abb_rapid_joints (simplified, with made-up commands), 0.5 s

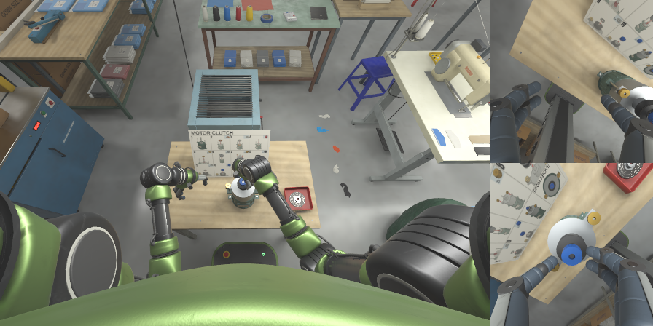R joints -31 -5 105 9 -60 167, 429 9 1002, 0 0 -100, -73 -68 -1, 42, tips 0 -30 146, 12 30 146, -12 29 147. L joints 13 -17 120 38 -89 112, 377 219 1026, 0 0 -100, 51 -86 0, 89, tips 0 54 145, 12 -53 146, -12 -53 146. Torso joints 839. Base. Head 0 63. Camera 95 1 1824, 45 0 -89, 0 -100 0
T_ROB_R: MoveAbsJ [-31.4,-5.4,105.3,8.7,-60.4,166.5], v10, fine, tool0;
T_ROB_R: g_MoveTo 42.3;
T_ROB_R: Set_thumb [0.0,-29.8,145.7];
T_ROB_R: Set_index [11.5,30.1,146.4];
T_ROB_R: Set_middle [-11.5,29.0,147.0];
T_ROB_L: MoveAbsJ [12.8,-17.4,120.0,37.9,-88.5,111.6], v10, fine, tool0;
T_ROB_L: g_MoveTo 89.3;
T_ROB_L: Set_thumb [0.0,53.7,145.3];
T_ROB_L: Set_index [11.5,-52.6,146.5];
T_ROB_L: Set_middle [-11.5,-52.8,146.5];
Set_torso [838.5];
Set_base [0.0,0.0,0.0];
Set_head [0.0,62.9];

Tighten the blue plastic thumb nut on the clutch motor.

T_ROB_R: MoveAbsJ [-18.3,-11.3,118.0,22.2,-73.3,145.3], v200, fine, tool0;
T_ROB_R: g_MoveTo 89.6;
T_ROB_R: Set_thumb [0.0,-53.8,145.6];
T_ROB_R: Set_index [11.5,52.7,146.5];
T_ROB_R: Set_middle [-11.5,52.6,146.9];
T_ROB_L: g_MoveTo 89.4;
T_ROB_L: Set_thumb [0.0,54.0,145.1];
T_ROB_L: Set_index [11.5,-52.4,146.4];
T_ROB_L: Set_middle [-11.5,-52.6,146.4];
Set_base [-0.1,-0.2,0.0];
